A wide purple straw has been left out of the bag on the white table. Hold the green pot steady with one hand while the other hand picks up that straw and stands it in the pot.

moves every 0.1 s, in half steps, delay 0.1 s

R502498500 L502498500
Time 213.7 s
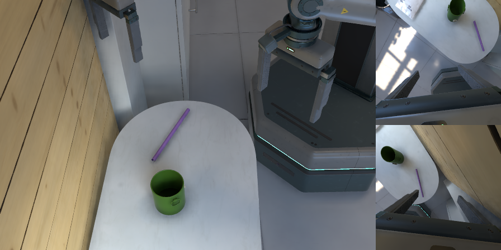C550 R448672461500600500430500571128e477590540 L545672407500600500430500571128e630613407

R507498495 L483496496497502504500
R518500486500498500500 L454490488491504511500
R529502472500494500500 L419486480485508522500
R540504463500492500491 L390482472480512531494
R545504456500490500500 L375484470476514535500
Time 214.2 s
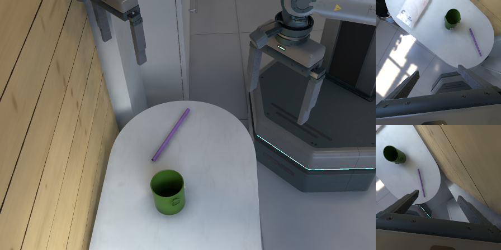C550 R451673458500600500429500570126e478591538 L537671405492600495432499574128e627613407

R548506453500490500483 L373484468475514538493
R548508453500490502500 L379488469475516540500
R548512453500488502475 L387490470473516540494
R549514455500488500500 L397496471473516540500
R548516453500486500470 L406500476473514540496
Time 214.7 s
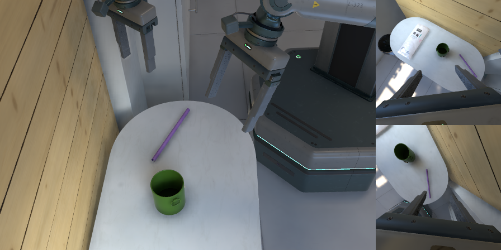C550 R461675448500600500423500564077e482593530 L510668398465591479442496581109e619612409

R547520456500486500500 L415506479473514542500e500508514
R545524456498484500484 L425510479473514542500e504510516
R540530463498482500500 L435516480473516540500e509514521
R536536467500480500500 L443518481473516540500
R529538474500480500500 L456520487477514537500
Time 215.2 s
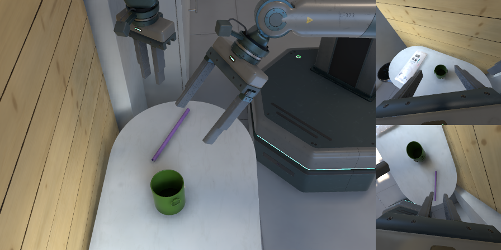C550 R470681439500600500416500555032e487595521 L492671393438572468452497588105e619613412

R516534484500482500500 L469520492480512531500
R507524493 L483514496487508522500
R504512499500494502500 L494508499
L500502500497502504500
hold
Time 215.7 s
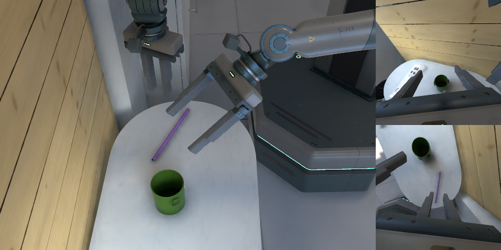C550 R473687436500600500411500546032e490597516 L487674391425556466458500591105e620617419

hold
R500498502
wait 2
L502496502
R502496502
L502496502
hold
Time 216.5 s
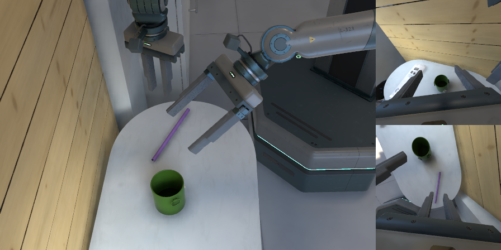C550 R473687436499600500411499546032e490597516 L487674391425556466459500591105e621617419

hold
R500500502
R500506502e498504496 L502506500e496506499
R502518502e498516496 L502518500e496518499
R502534500e498534496 L502534500e496534499
R502548500e501546496 L500548502e496546501
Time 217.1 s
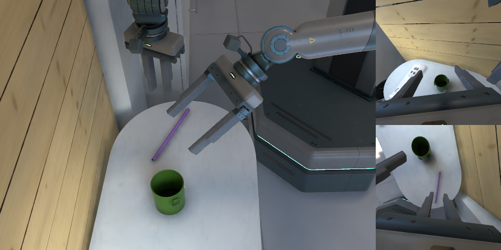C550 R473688436499600500411499546032e490598517 L487675391425556466459500591105e621618419

R500560500e505554493 L500560502e495554505
R500562500e505556493 L500562502e495554505
R502556502e503556496 L502556502e496554502
R502550500e502554498 L502552500e496552499
R502552502e502554498 L502552500e496552499
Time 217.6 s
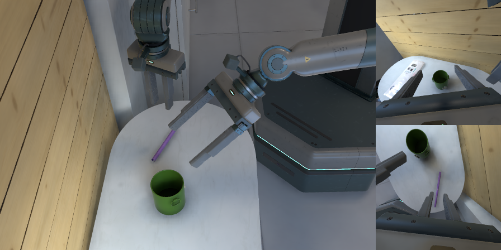C550 R473700436500600500411499546032e490609516 L487688392424556466459500591105e620630419

R502552500e501552496 L502552500e496552499
R502550500e501552496 L502550502e496552499
R502548500e501552496 L500550502e496552501
R500550502e502552498 L502552502e496552501
R500552502e502552498 L500550500e496552501
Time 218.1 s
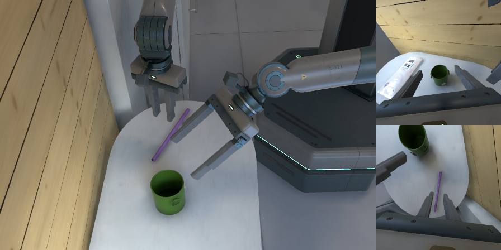C550 R473712436499600500411499546032e490621516 L487699392425556466459500591105e621641419

R500550502e500552498 L502548500e498552498
R502542500e498550498 L500540500e499550494
R502528500e496542501 L502530500e499542492
hold
hold
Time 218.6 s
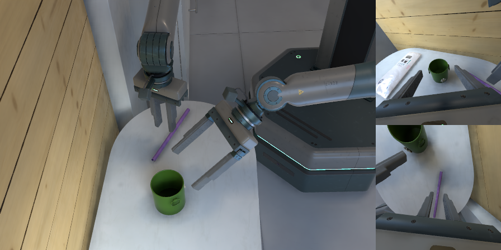C550 R473722436499600500411499546032e490632516 L487710391425556466459500591105e621652419

hold
hold
hold
R500516500 L487522496
R500532500498500498500 L475546491
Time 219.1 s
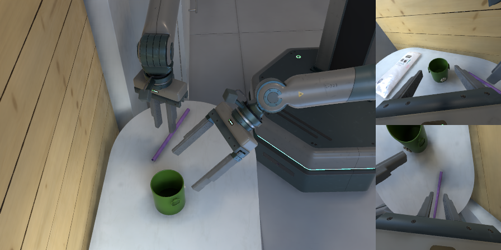C550 R473723436499600500411499546032e490633516 L487711391425556466459500591105e620654419

R502546500 L460572485
R502548500 L453582482
R502542500 L455580482
R500536502 L464572484500500502497
R500528500 L472556487500500500496
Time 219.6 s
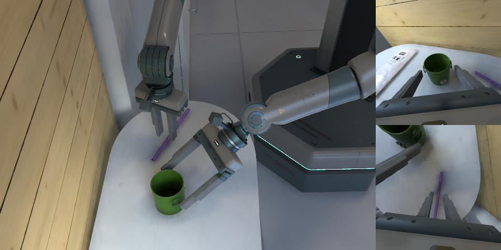C550 R473732436501600500411501546032e493635514 L478726387424556466459500591105e606652425

R500522500500498500497 L481542494
R500516500500498500496 L488524500500500498497
R502512500
R502508500500500502497 L502502502500498500497
hold
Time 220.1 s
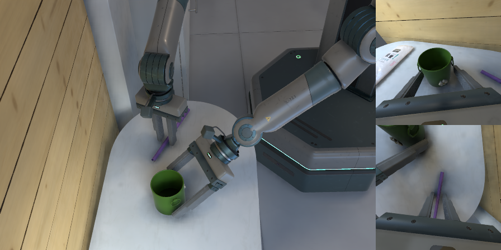C550 R473737436501600500411501545025e495635511 L474734386424556466459500591095e591647433

R500500500500500500497 L504496499500500500497
R500498502500500500500 L502496500500500500500
R500496500500500500497 L502496500500500500497
hold
R502498502500500500497 L502496502500500500497
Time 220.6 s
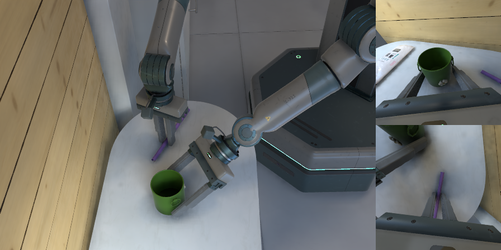C550 R473737436500600500411501546019e496636511 L474734386424556466459500591089e591647434

hold
R502498502500500500497 L504496501500500500497
hold
R500498500500500500497 L504496499500500500497
hold
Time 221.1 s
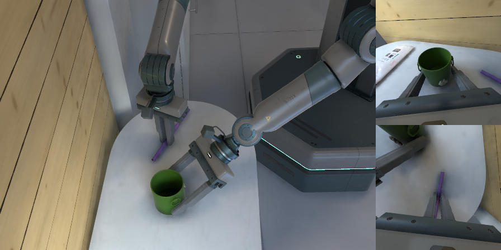C550 R473737436501600500411501545011e496636511 L474734386424556466459500591080e591647434

L502496500500500500497
R502498500500500500497
hold
hold
L502496500500500500496
L502496500500500500509
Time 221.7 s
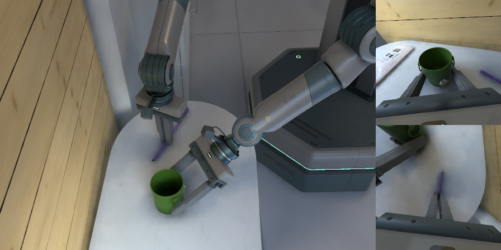C550 R473737436501600500411501545007e496636510 L474734386424556466459500591079e591647433

hold
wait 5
L502494500
R504498499
hold
L502494502
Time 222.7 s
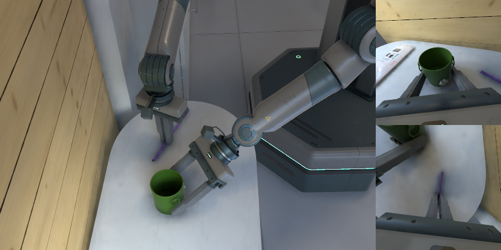C550 R473737436501600500411501546007e496636510 L474734386424556466459500591079e591647433

hold
hold
R499472496491500505500
R501442490481500510500
R497408474472500516500
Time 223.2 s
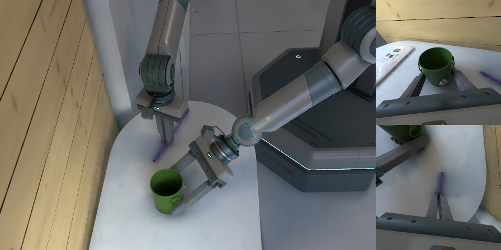C550 R474737435500600499411501545007e496636511 L474733386424556466459500591079e591647433

R498390454464500519500
R497384432460500521500e474492552
R497384416458500521500 L504496499
R495390402458500521500
R494396394458500521500
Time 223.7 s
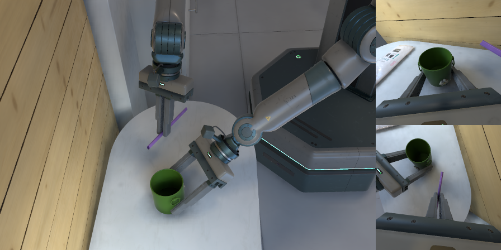C550 R473715425486596474411500545007e489636526 L474733386424556466459500591079e591647433

R493404386456500522500
R493410382456500522500
R493418382456500522500
R493426386458502521500
R496434390457502524500
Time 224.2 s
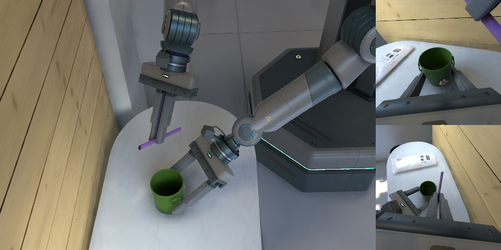C550 R471695401472580446411500546007e492636522 L474733386424556466459500591079e591647433

R495442396457502524500
R496452406457500524500
R496460418459500523500e552524465
R496470438464500521500e551524473
R499478458472500516500
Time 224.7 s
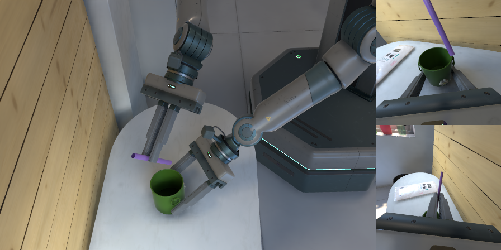C550 R469683378461554425411500546007e501641514 L474733386424556466459500591079e591647433

R499488478481500510500
hold
hold
hold
hold
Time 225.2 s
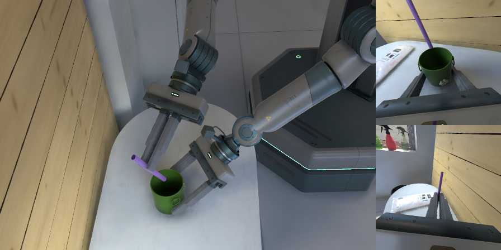C550 R469681373457540419411500546007e508644511 L474733386424556466459500591079e591647433

R503524506504500498500
R505550509505500495500
R507580511511500493500
R507592511515500492500
R505590509519500492500
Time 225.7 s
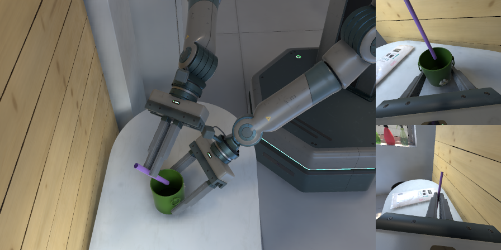C550 R470690374459545421411500546007e509645511 L474733386424556466459500591079e591647433

R503582510519500492500
R505564507515500492500
R503552508513500492500
R503538506509500495500
R502526504507500495500
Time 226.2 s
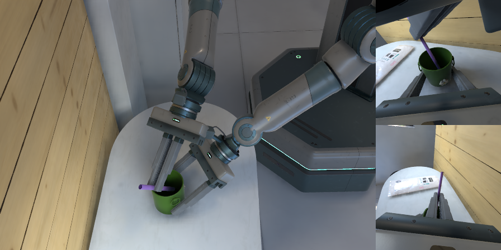C550 R470706375462556427411500546007e511643506 L474733386424556466459500591079e591647433

R502514502506500497500
hold
hold
hold
R502498502500500500525
hold
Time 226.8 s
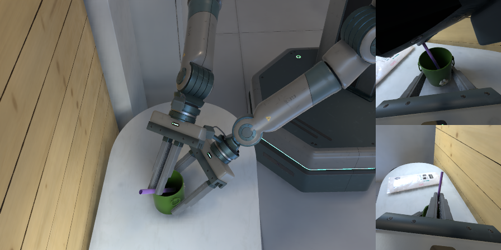C550 R470709376463559428411500546007e510642503 L474733386424556466459500591079e591647433

hold
hold
R502496502 L502496502500500500540
R507490511e491502511 L502496502500500500540
R513480523e485506528 L502496500500500500532
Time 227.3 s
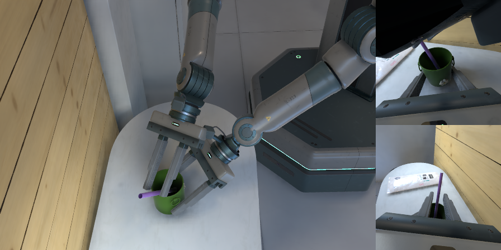C550 R470709376463559428411500546032e510642504 L474733386424556466459500591088e591647433

R519464538e480512551 L502496500
R524450545500500500515e478516563 L504492499
R526444547e478514563 L517480506
R526444545500500500540e479510557 L536468514
R523444541e482506551 L551452524500500502500
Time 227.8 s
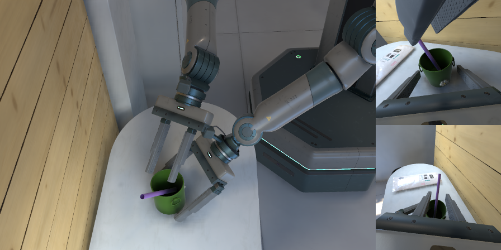C550 R474702383463559429411500546047e506645514 L475732386425556465458500591120e594648432

R521444540e484502544 L563438532
R521446538498500500506e485502540 L567426536
R516448534 L571412537
R516458528 L573404535
R510472517 L564406528
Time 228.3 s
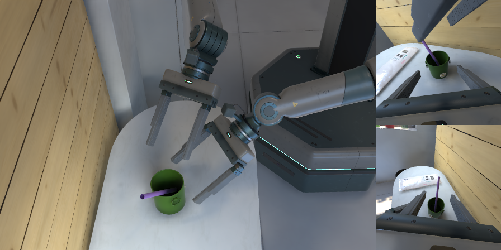C550 R479690391462559428411500547080e503646525 L488719392425556465458500591120e619655424

L549422522
L528450513
hold
hold
hold
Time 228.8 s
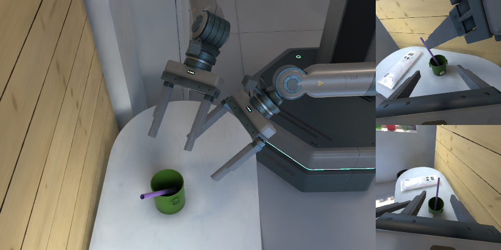C550 R480687393462559428411500547080e502646527 L497705397424556466458500591120e633656420

hold
hold
hold
L500500500
hold
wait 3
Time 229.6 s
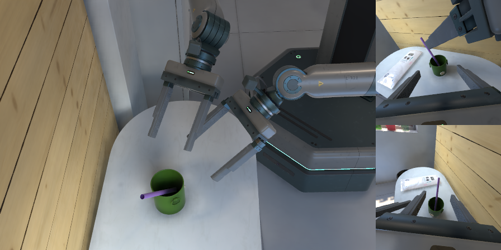C550 R480687393462559428411500546080e502646527 L497705396424555466458500591120e633656420

hold
hold
hold
hold
hold
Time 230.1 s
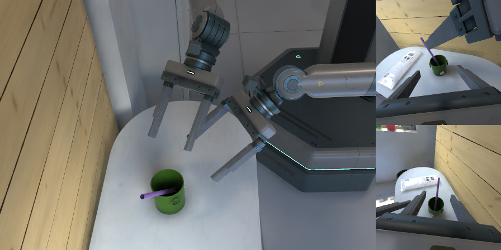C550 R480687393462559428411500546080e502646527 L497705396424555466458500591120e633656420

hold
hold
hold
hold
hold
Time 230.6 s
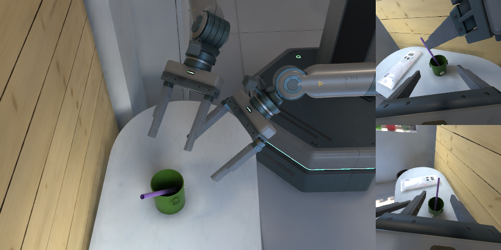C550 R480687393462559428411500546080e502646527 L497705396424555466458500591120e633656420

done
